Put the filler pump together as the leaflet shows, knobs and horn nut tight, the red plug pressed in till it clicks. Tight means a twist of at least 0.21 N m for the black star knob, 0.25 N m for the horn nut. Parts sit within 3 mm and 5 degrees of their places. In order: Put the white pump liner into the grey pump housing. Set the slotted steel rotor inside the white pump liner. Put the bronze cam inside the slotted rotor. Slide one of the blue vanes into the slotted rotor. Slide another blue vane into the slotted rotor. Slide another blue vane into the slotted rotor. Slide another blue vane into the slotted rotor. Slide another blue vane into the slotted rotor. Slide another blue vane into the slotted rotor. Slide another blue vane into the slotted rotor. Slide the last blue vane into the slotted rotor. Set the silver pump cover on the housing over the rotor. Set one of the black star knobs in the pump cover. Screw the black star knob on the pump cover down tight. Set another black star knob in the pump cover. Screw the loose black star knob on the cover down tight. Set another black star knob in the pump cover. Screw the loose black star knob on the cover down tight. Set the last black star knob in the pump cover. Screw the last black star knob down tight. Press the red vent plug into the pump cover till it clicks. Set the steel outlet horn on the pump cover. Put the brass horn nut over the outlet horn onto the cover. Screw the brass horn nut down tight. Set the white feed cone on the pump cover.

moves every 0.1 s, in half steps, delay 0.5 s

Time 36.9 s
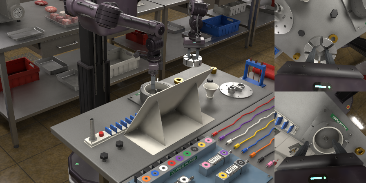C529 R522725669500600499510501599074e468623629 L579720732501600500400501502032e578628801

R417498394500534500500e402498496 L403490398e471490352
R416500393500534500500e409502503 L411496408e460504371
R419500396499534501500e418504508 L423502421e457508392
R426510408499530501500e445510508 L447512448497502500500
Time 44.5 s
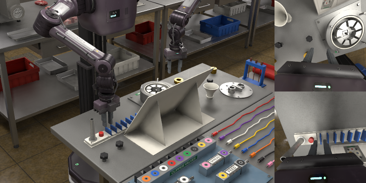C529 R471738601500600500574500567021e411627619 L556722704500600500405500470052e586625765

L599520596501462499500
L599520596501460499500
L596520593500460500500
L586518584500464500500
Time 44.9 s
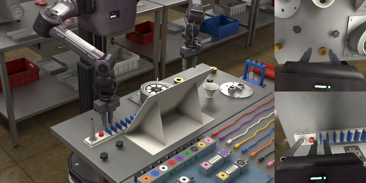C529 R471738601500600500574500567021e411628619 L581727727500600500421500439058e580628798

L575518572500470497500
L553518549500480497500
L530516529501488499500
L511510512
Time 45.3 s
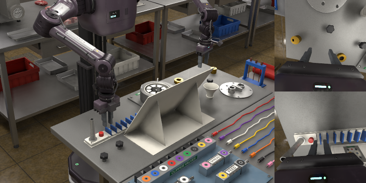C529 R471738601500600500574500567021e411628619 L603732749500600500443500418058e573630809

L500506503
hold
hold
L497498500
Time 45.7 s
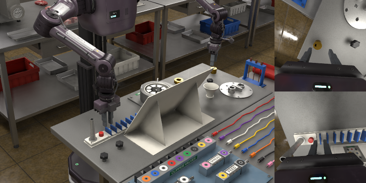C529 R471738601500600500574500567021e411628619 L618736762500600499460499408058e573631810

hold
hold
hold
L496498499
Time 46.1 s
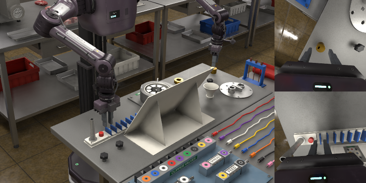C529 R471738601500600500574500567021e411628619 L619738764500600500462500408058e574631809

hold
L496498499
L496498499500498500500
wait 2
L496512502
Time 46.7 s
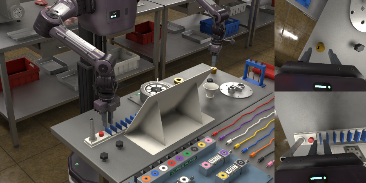C529 R471738601500600500574500567021e411628619 L619738764500600500462500408058e574631809

L493528502
L496534502
L497532500
L497518500
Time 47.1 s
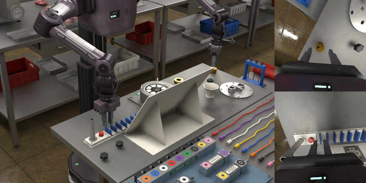C529 R471738601500600500574500567021e411628619 L619738763500600500462500407058e574631809

hold
L497498500
L497498500499500499460
L497498500500500500460
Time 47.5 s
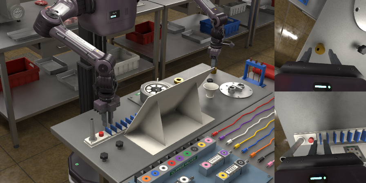C529 R471738601500600500574500567021e411628619 L618745763500600500462500407058e575632807

L497498500500500500460
hold
L497498500500500500460
L499498501500500500460
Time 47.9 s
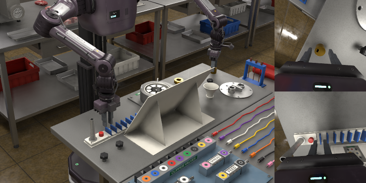C529 R471738601500600500574500567021e411628619 L618746763500600500462500407058e576632806

hold
hold
L497498500
hold
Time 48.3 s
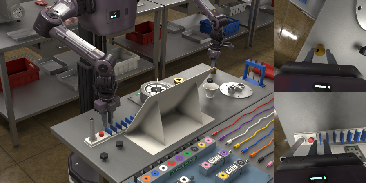C529 R471738601500600500574500567021e411628619 L618746763500600500462500407037e575632806

hold
L496470499500504500500
L490440494500508500500
L475410480500522500500
L458394466500540500500
L440418447500560500500
L427458432500576500500
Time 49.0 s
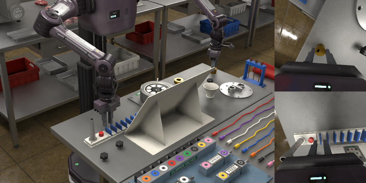C529 R471738601500600500574500567021e411628619 L618746763500600500462500407037e575632806

L419484423500584500500
L416494420500588500500
Re503500497 L416496420500588500500e532492448
L413498423500586500500
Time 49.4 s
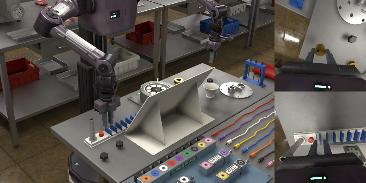C529 R471738601500600499574500567021e411628619 L614729759500600500446500416037e571630813

L413498423500588500500
L416496423500588500500
L416496423499586501500
L416498423500586500500
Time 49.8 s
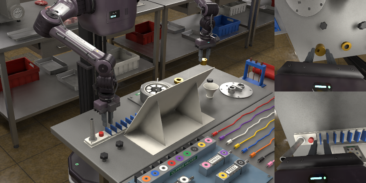C529 R471738601500600500574500567021e411628619 L597724743501600500407500464037e574630809

L416498423500588500500
L416496423500588500500
L415496424500588500500
Re504502498 L415496424500586500500e492460367
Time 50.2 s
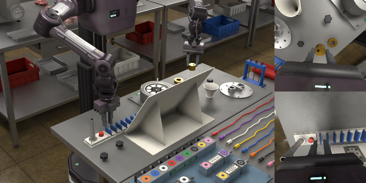C529 R471738601500600500574500567021e411628619 L578724725501600500405501531037e582629794

L416498423500586500500e481454365
L422496425500586500500
L425500434501578501500
L436502443499566501500
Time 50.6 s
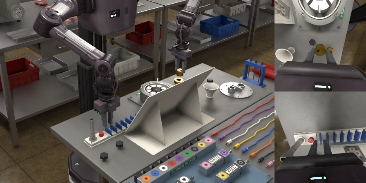C529 R471738601500600500574500567021e411628619 L559724707501600500446500584037e586630771

L457506462497548500500
L476510479499528499500
L490508494500512500500
L497504500
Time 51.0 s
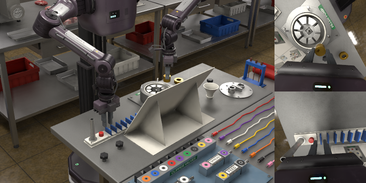C529 R471738601500600500574500567021e411628619 L539724688501600500518499598037e580625737

hold
hold
hold
hold
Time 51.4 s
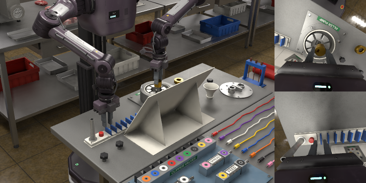C529 R471738601500600500574500567021e411628619 L530726680501600500548500588037e576626728

hold
L503498505
hold
hold
hold
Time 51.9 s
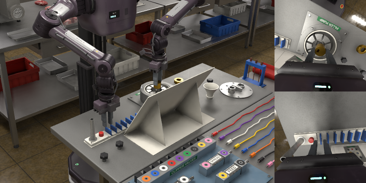C529 R471738601500600500574500567021e411628619 L530727680500600500548500588037e576626728

L500502503500506500500
L502506504500510500500
hold
L500500503
hold
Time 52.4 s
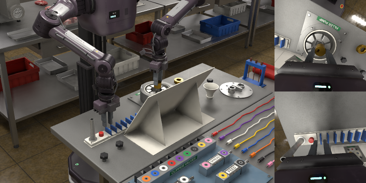C529 R471738601500600500574500567021e411628619 L530727680500600500548500588037e576626728

hold
hold
hold
hold
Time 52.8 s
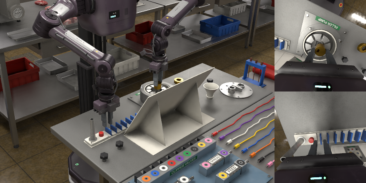C529 R471738601500600500574500567021e411628619 L531728680500600500552500585037e576626728

R501510501500496500500 L500498503499502501500
R504524501500494500500 L499500501
R503528503500496500500e513526498 L500506503e500502497
R501524501 L500512503
R499516501 L499516501
L497520503
L499518504
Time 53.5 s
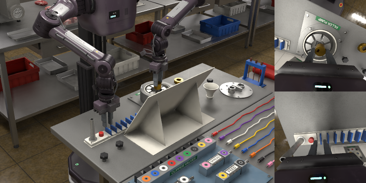C529 R471739601500600500573500568021e411628619 L530728680500600500552500585037e576626728

L500514503
L500506503
hold
hold
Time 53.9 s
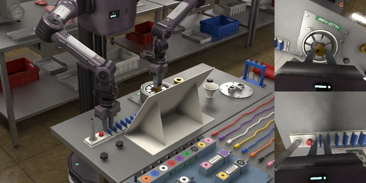C529 R471745601500600500572500569021e413632619 L530732680500600500553500585037e575628727

hold
hold
R500496506
hold
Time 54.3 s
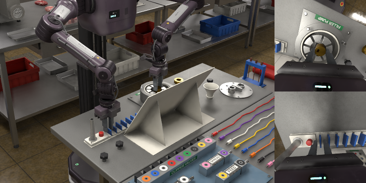C529 R471745601500600500572500569021e413632619 L530735680500600500553500585037e575630727

hold
hold
R500498503500500500479 L500500503500500500510
L500500503500500500509
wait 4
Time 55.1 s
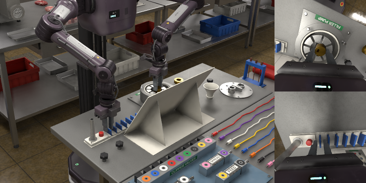C529 R472745601500600500572500569021e413632619 L530735680500600500553500585037e575630727

hold
hold
hold
hold
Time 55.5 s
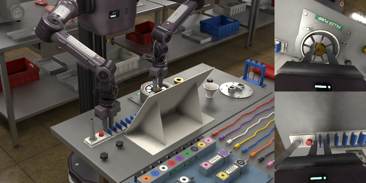C529 R472745601500600500572500569014e413632619 L530735680500600500553500585046e575630727

R500470503 L503472505500498500500
R502440504 L510448506500492500475
R508412518500492500500 L533450511499474499500
R518400534500482500500 L558466519500454500500
R539424559499468501500 L591482527500434500500
R557460583500452503500e549476490 L615494533500416500500
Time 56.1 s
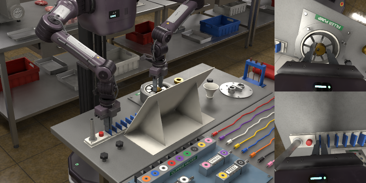C529 R471744601500600500572500569005e413632619 L530734680500600500552500585046e575630727

R573484602500438503500 L627500535500406500500
R581496614500432500500 L631500533500402500500
R581500620500430500500e603498495 L630498535500402500500
R581498620500428500500e616494504 L628498536500402500500e512504556
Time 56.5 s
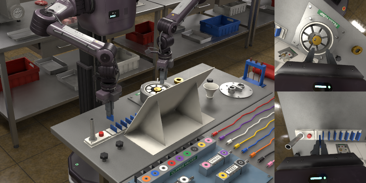C529 R475725606501600499565500576005e408626620 L540725682500600500528500596031e579625735

R579498619500428500500e620494513 L625498536500402500500
R579500618501430499500e622500525 L627498535499402499500
R578500614500432500500e624500538 L628500533500402497500
R575500609500434500500e618498548 L628498533501402499500
